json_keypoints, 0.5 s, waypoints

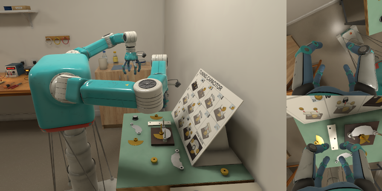R 443 -213 970, 0 0 -100, -94 -35 0, 39, tips 0 -26 123, 26 0 123, 0 27 123, -26 0 123. L 401 161 1050, 0 0 -100, 17 -98 0, 80, tips 0 46 123, 47 0 124, 0 -47 124, -47 0 124. Base. Camera 123 -1006 1376, 26 88 -39, 95 -30 -3
{"right": {"points": [442.8, -212.7, 1089.5, 471.0, -202.2, 969.6, 415.4, -222.9, 969.4], "thumb": [0.0, -26.2, 123.3], "index": [26.5, 0.0, 122.8], "middle": [0.0, 26.6, 123.4], "ring": [-26.4, 0.0, 122.6]}, "left": {"points": [400.4, 161.5, 1169.8, 409.4, 112.2, 1049.9, 392.2, 210.3, 1049.6], "thumb": [0.0, 46.5, 123.3], "index": [46.6, 0.0, 123.6], "middle": [0.0, -46.6, 123.6], "ring": [-46.6, 0.0, 123.6]}, "base": [0.0, 0.0, 0.000]}

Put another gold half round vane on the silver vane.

{"right": {"points": [462.9, -125.7, 1006.1, 490.9, -118.5, 885.9, 434.2, -135.8, 886.4], "index": [26.1, 0.0, 122.8], "middle": [0.0, 26.3, 123.4], "ring": [-26.1, 0.0, 122.6]}, "left": {"points": [400.3, 161.8, 1169.2, 409.3, 112.1, 1049.4, 392.0, 210.8, 1049.1], "thumb": [0.0, 46.4, 123.4], "index": [46.9, 0.0, 123.7], "middle": [0.0, -46.9, 123.7], "ring": [-46.9, 0.0, 123.7]}, "base": [-0.1, 0.0, 0.000]}
